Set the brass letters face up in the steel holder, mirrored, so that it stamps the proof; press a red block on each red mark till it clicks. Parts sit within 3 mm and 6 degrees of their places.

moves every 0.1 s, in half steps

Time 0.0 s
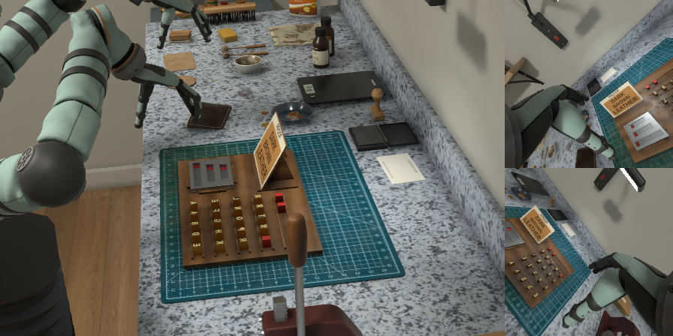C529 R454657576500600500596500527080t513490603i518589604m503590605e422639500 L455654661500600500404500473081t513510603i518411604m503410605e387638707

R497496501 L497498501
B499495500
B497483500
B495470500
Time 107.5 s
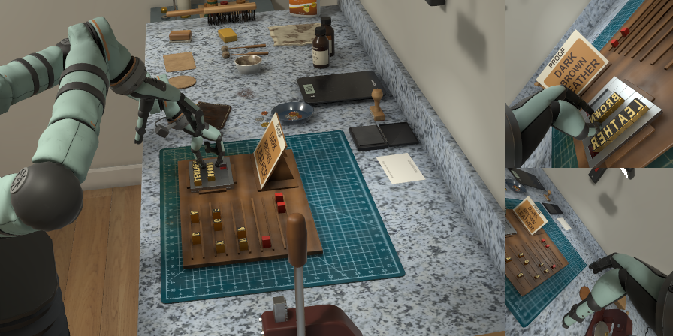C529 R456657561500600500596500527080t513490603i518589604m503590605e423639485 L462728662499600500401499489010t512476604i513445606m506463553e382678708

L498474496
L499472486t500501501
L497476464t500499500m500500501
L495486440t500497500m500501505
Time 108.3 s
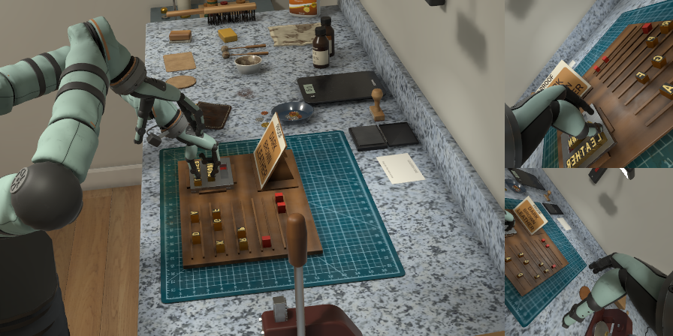C529 R456657561500600500596500527080t513490603i518589604m503590605e423639485 L461723639500600500401500489010t513477605i513444606m506464560e395675698

L494498398
L493498399m500500502
L493496399
L493496399m500500501
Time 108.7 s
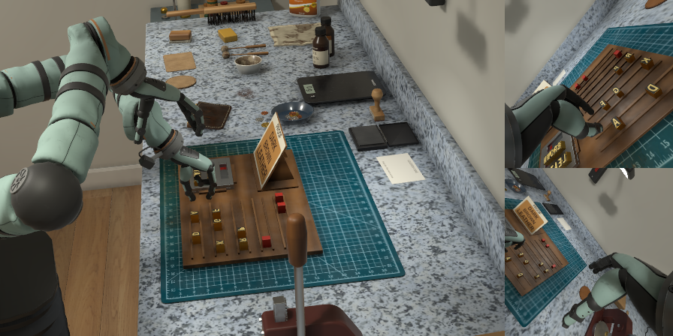C529 R456657561500600500596500527080t513490603i518589604m503590605e423639485 L460723616499600500401499489010t513477605i513444606m505464562e407674683

L493498404
L492502413
L493502432
L496502454498502499500
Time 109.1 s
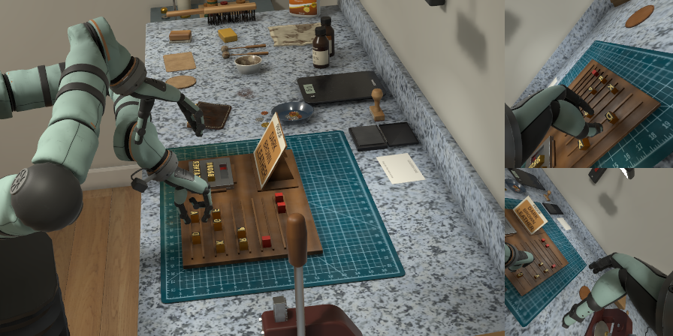C529 R456657561500600500596500527080t513490603i518589604m503590605e423639485 L459723597499600500401499489011t513477605i513444606m505463562e414673667

L498500476
L497498494
hold
hold
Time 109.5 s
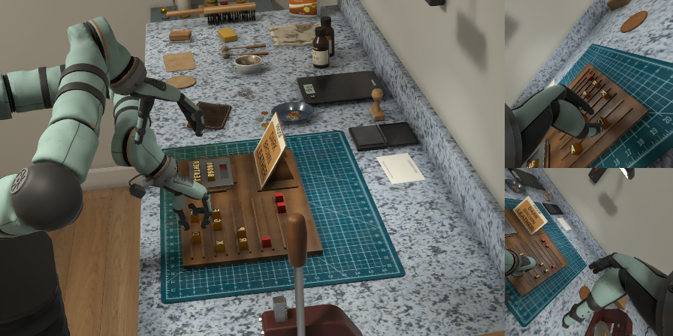C529 R456657561500600500596500527080t513490603i518589604m503590605e424639485 L459724594499600500401499490011t513477605i513444606m505463562e415674664

hold
hold
hold
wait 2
L496514502500498500500t500502500i500498500
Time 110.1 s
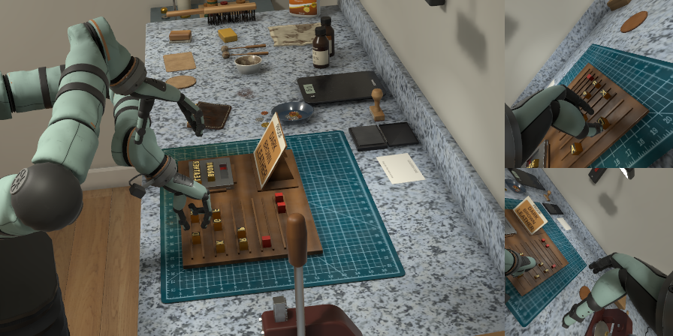C529 R456657561500600500596500527080t513490603i518589604m503590605e423639485 L459724594500600500401500490011t513477605i513444606m505463562e415674664

L496528502500494500500
L496522502
L497512501
hold
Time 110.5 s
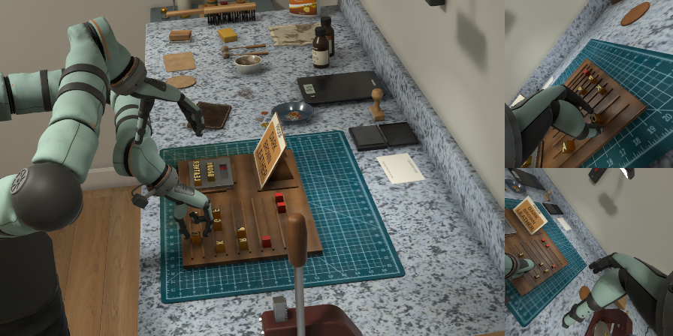C529 R456657561500600500596500527080t513490603i518589604m503590605e423639485 L459729594499600500401499487013t512479605i513443606m505463562e415677664

hold
hold
Lt500492500i500506500
hold
Li500506500
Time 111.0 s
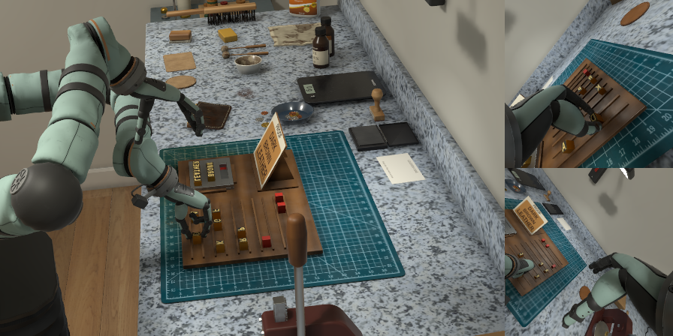C529 R456657561500600500596500527080t513490603i518589604m503590605e423639485 L458729594499600500401499487006t512474605i513447606m505463562e415677664

Lt500493499i500507499
Li501505498
Lt501490497i501510497m500500498
Lt502485495i503514495m500500497
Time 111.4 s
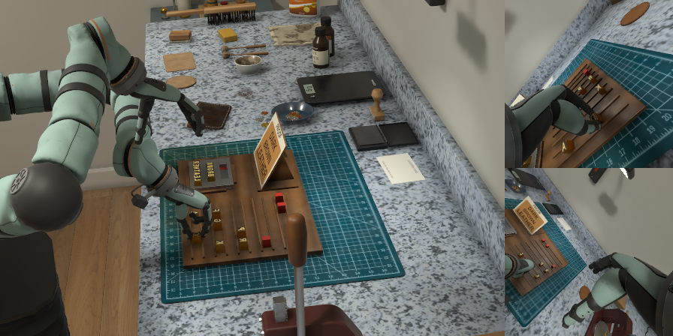C529 R456657561500600500596500527080t513490603i518589604m503590605e423639485 L458729594499600500401499487004t512472605i513448606m505463562e415677664

Lt502485494i502514495
L497488501t502484495i503515495m500500497
L497474501m500500497
L499464506i502515495
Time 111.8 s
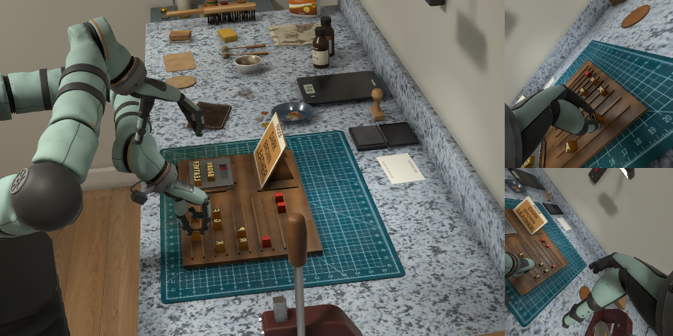C529 R456657561500600500596500527080t513490603i518589604m503590605e423639485 L458726594499600500401499488003t513471605i515448606m505463558e415675664

L502460517499500502500
L504468537500500504500m500500497
L509484561501502507500
L514492577500502509500
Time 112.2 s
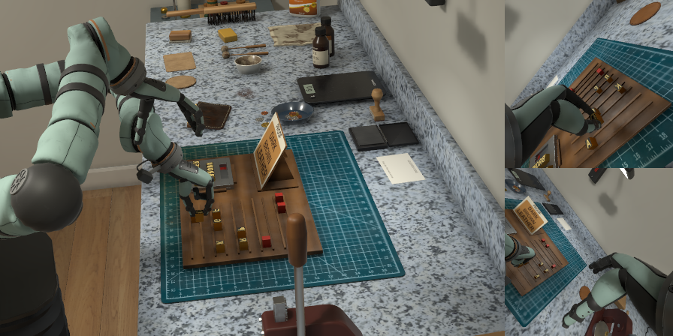C529 R456657561500600500596500527080t513490603i518589604m503590605e424639485 L461721604495600500401495488003t513471605i513448606m505463555e413672670

L515496582498500508500m500500498
L515496582498500508500
L515498580500502509500
L515498580501502507500
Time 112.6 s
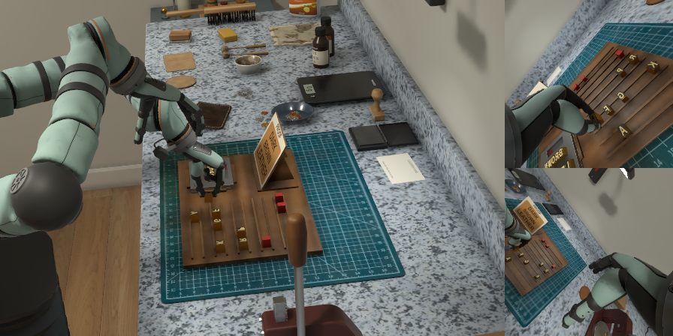C529 R456657561500600500596500527080t513490603i518589604m503590605e423639485 L465721622489599499401489489003t513471605i513448606m505463554e407674683

L515496582501500507500
L514498581500500509500
L515496580500500509500
L515498580501500507500
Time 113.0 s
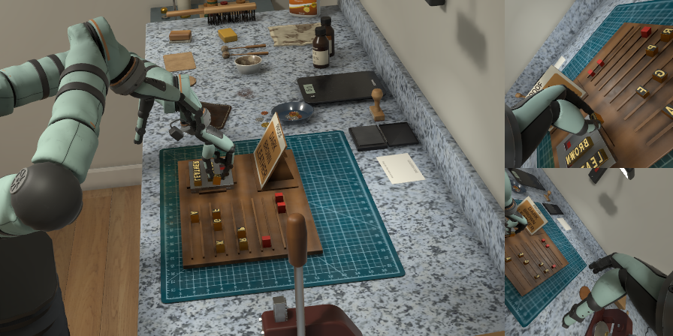C529 R456657561500600500596500527080t513490603i518589604m503590605e423639485 L468721639482598498402482490003t513471605i513448606m505463553e401674691

L516500581499502506500
L512502569499502506500
L507500548
L503498527
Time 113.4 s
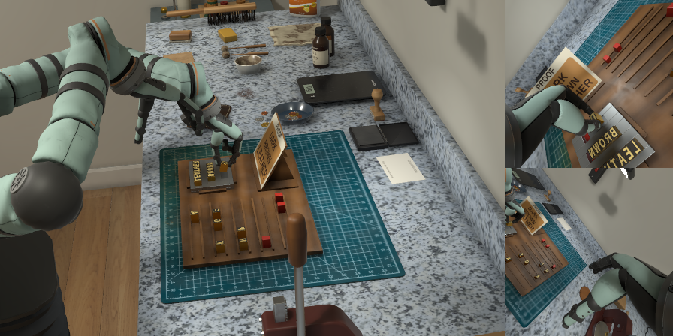C529 R456657561500600500596500527080t513490603i518589604m503590605e423639485 L471722653479598498403479491003t513471605i513448606m505463553e397675696

hold
hold
hold
hold
hold
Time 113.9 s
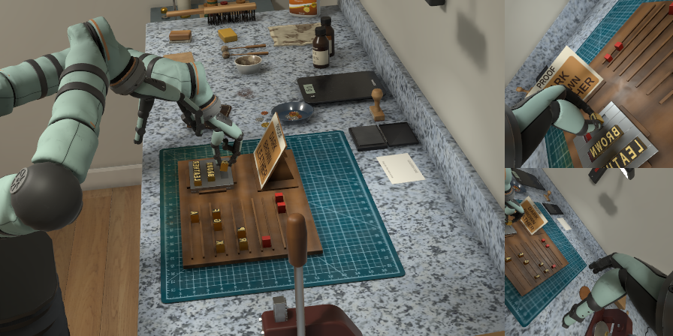C529 R456657561500600500596500527080t513490603i518589604m503590605e423639485 L471722653479598498403479491003t513471605i513448606m505463553e397676696

L498496499
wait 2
L497510498501498498500
L496522500501496498500
L496520500
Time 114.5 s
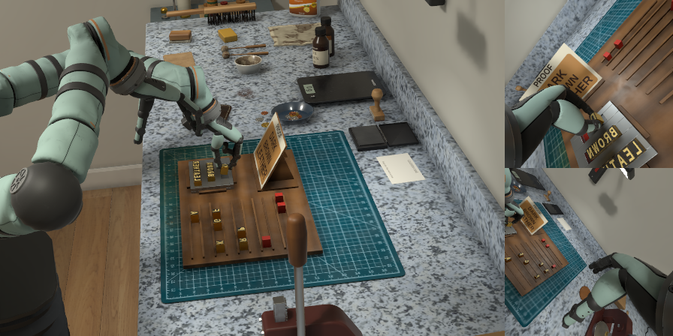C529 R456657561500600500596500527080t513490603i518589604m503590605e423639485 L471725653480598498403479489003t513471605i513448606m505463553e397677696

L498510499
L501504498
L501500498499498497500
L497500498500498488500
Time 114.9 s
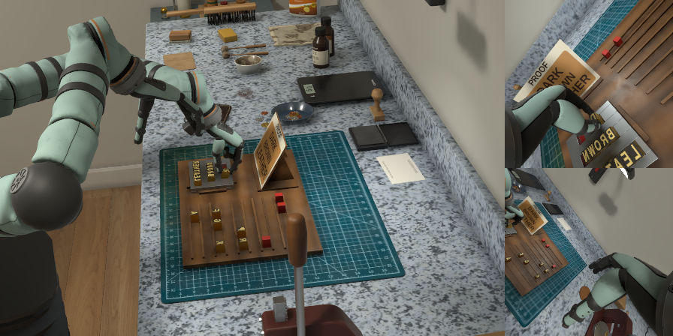C529 R456657561500600500596500527080t513490603i518589604m503590605e423639485 L472727652480598498403480488003t513472605i513448606m505463553e397678696

L492502498503500479500
L490504497504500472500
L489506499503500474500
L492502498500502484500
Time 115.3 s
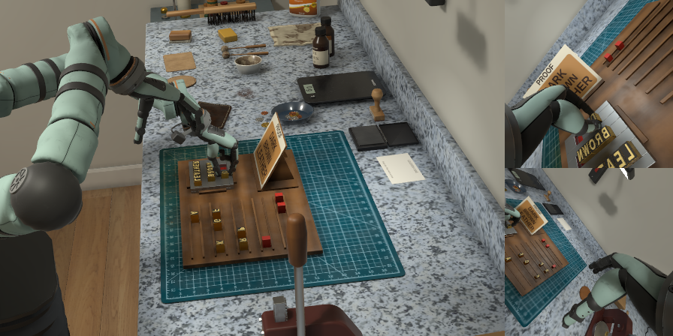C529 R456657561500600500596500527080t513490603i518589604m503590605e423639485 L471728652498600500401498488003t512472605i513449606m505463553e393681700

hold
L498500499500500500500
Lt501485494m500499499
Lt501488496i502512496
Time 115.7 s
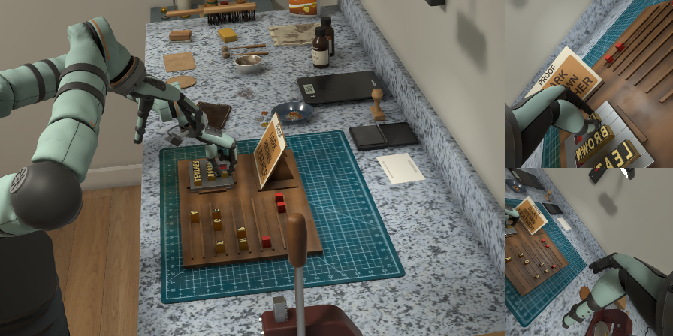C529 R456657561500600500596500527080t513490603i518589604m503590605e423639485 L470728652501600500401501489003t512472605i513449606m505463553e392682701

Lt500496499i500504499m501500500
Lt500501500i500499500m500501501
Lt500501500i500499500
Lt501502500i500498500
Lt501502500i500498500
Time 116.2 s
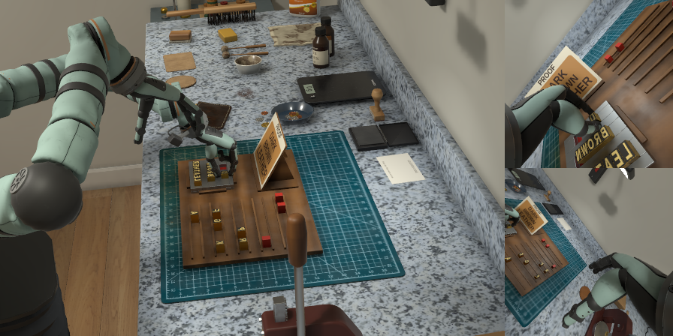C529 R456657561500600500596500527080t513490603i518589604m503590605e423639485 L471728652500600500401500489006t512473605i513447606m505463554e392682700

Lt501506500i500495500m500500501
Lm500500504
Lt501506500i500497500m500500503
Lt501506500i500501499m500500505
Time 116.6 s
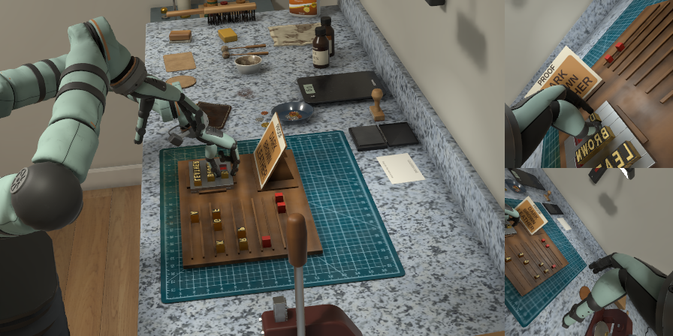C529 R456657561500600500596500527080t513490603i518589604m503590605e423639485 L471728652500600500401500489009t512474604i513442606m505463556e392682700

L496496500t501506500i500503499m500500502
L496488500t501507501m500500502
L495478497i500501500m500500502
L494472490
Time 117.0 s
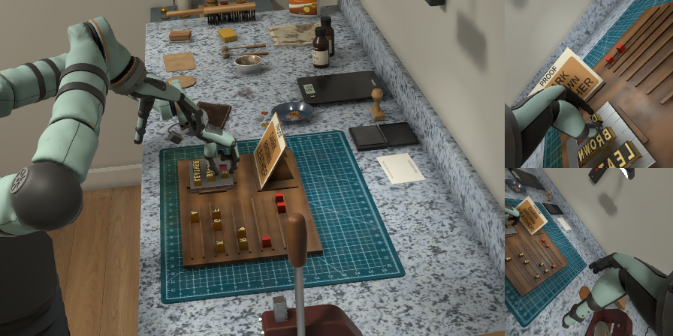C529 R456657561500600500596500527080t513490603i518589604m503590605e423639485 L470726652500600500401500489011t513477604i513444605m505464559e392681701

L490472478m500500502
L482482455t500499500m500500502
L476490433t500497500
L473496427
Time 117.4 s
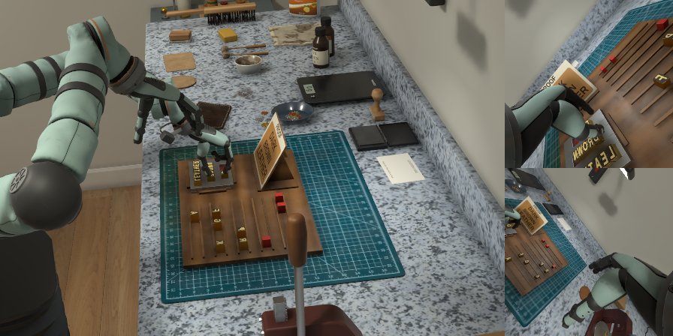C529 R456657561500600500596500527080t513490603i518589604m503590605e423639485 L467723642501600500401501488013t513479605i513444605m505464561e395678698

L473496427500502500500
L473496427t499498500
L471498426
L472500424499502502500
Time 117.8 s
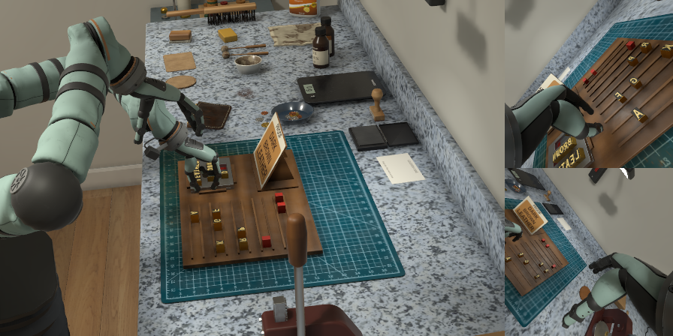C529 R456657561500600500596500527080t513490603i518589604m503590605e423639485 L461723626501600500401501489010t513477605i513444605m505464562e402678690

L473502427
L479502444
L485502466
L490500485
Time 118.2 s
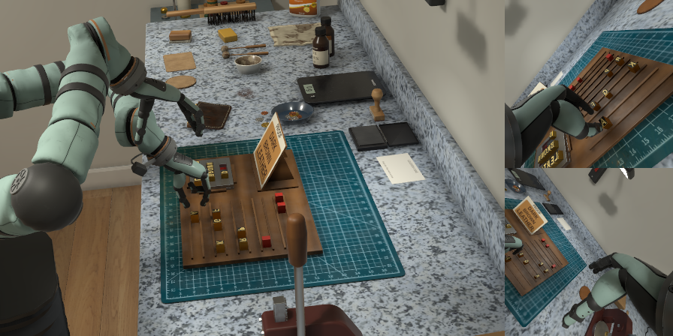C529 R456657561500600500596500527080t513490603i518589604m503590605e423639485 L457724614500600500401500490010t513476605i513444605m505464562e407677682

L495498497500500500500
hold
hold
hold
hold
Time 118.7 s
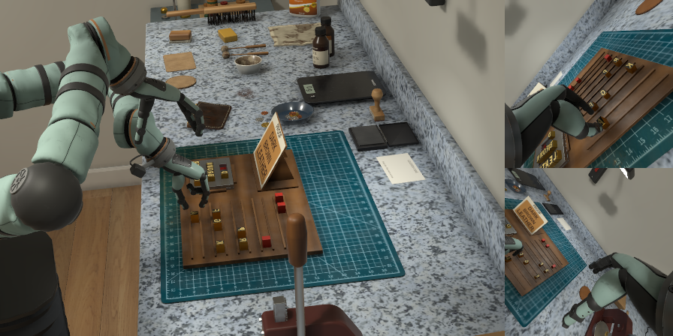C529 R456657561500600500596500527080t513490603i518589604m503590605e423639485 L456724613500600500401500490010t513476605i513444605m505464562e407677682

L497512501500498500500t500503500i500498500
L497528501500496500500
L497524501
L497512501m500500501
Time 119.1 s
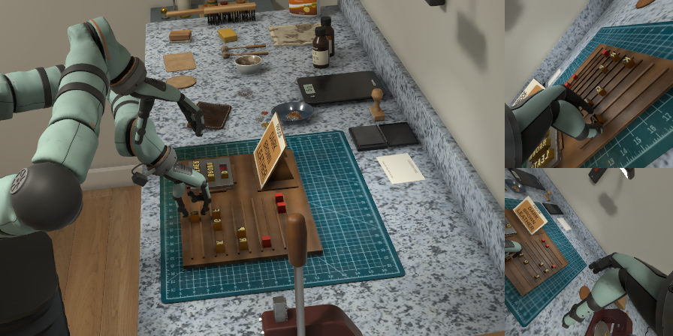C529 R456657561500600500596500527080t513490603i518589604m503590605e423639485 L456729613500600500401500488013t512479605i513442605m505464562e408680681

L497504501
hold
hold
Lt500496500i500502500
Lt500494500i500504500
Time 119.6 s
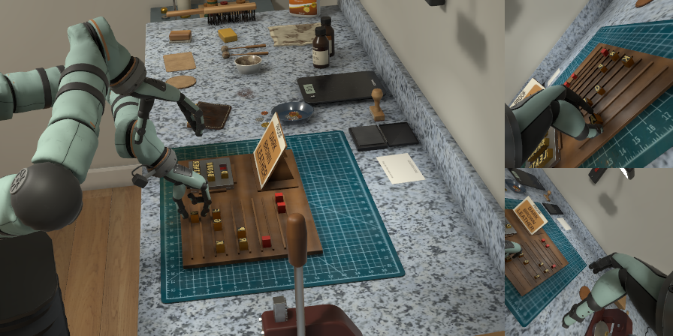C529 R456657561500600500596500527080t513490603i518589604m503590605e423639485 L456729613500600500401500488012t512478605i513443605m505464563e408681681

Lt500494500i500504500
Lt500494500i500505500
Lt500495500i500505500
Lt500499500i500505500
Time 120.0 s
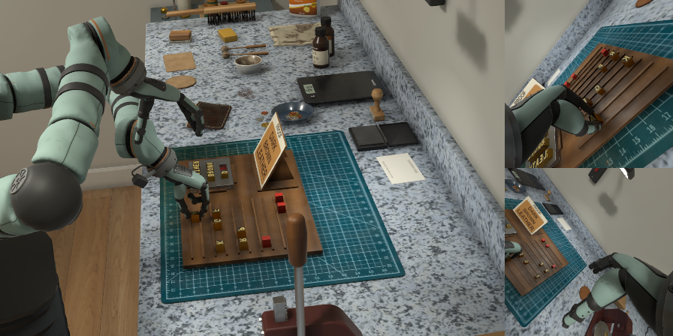C529 R456657561500600500596500527080t513490603i518589604m503590605e423639485 L456729613500600500401500488005t512473605i513447606m505464563e408681681

Lt500496499i500503499
Lt501490497i501508497m500500498
Lt502485495i502512496m500500497
Li502512496
L497494501t501485495i502513496m500500497
